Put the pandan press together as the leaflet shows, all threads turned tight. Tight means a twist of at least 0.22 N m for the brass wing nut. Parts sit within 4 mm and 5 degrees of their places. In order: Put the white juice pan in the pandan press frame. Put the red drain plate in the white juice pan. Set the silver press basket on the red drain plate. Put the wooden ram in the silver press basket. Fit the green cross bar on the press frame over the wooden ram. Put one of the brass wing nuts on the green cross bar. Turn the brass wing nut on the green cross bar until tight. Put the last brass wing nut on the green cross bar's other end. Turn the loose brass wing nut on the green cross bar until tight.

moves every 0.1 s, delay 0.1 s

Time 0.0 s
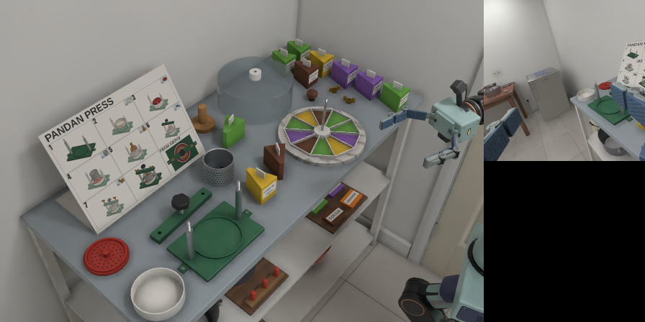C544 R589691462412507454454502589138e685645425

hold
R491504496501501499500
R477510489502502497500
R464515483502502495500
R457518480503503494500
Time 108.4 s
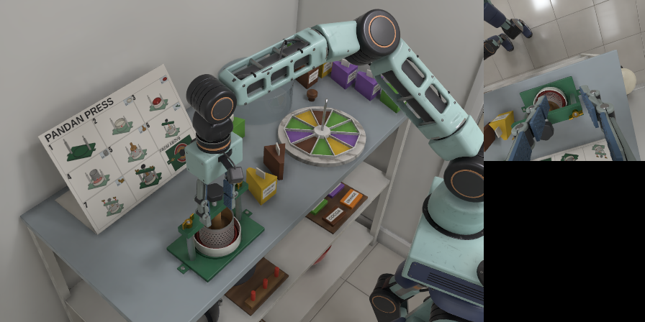C544 R485700421500600499428499430055e561629468

hold
hold
hold
hold
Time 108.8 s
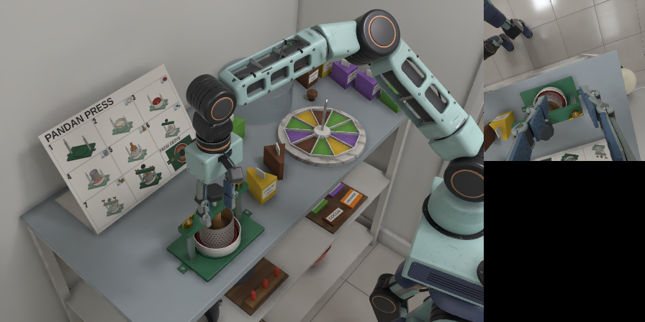C544 R485700421500600499428499430055e561629468

hold
hold
hold
hold
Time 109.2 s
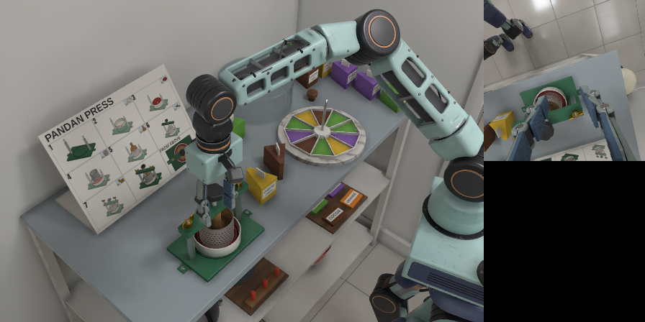C544 R485700421500600499428499430055e561629468

done
